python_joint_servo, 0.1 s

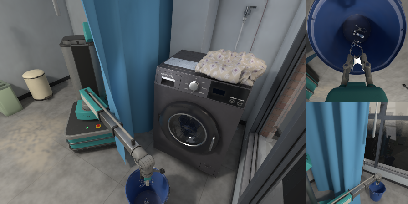R joints -25 188 199 0 -90 -61, 837 365 312, 1 0 -100, 100 -7 1, 17. Torso joints 7. Camera 1363 263 1292, -79 20 -57, 24 97 1
arm.servo_j([-0.435, 0.188, 0.199, -0.007, -1.567, -1.063])
arm.gripper.move(0.017)
torso.move(0.007)

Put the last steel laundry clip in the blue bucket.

arm.gripper.move(0.014)
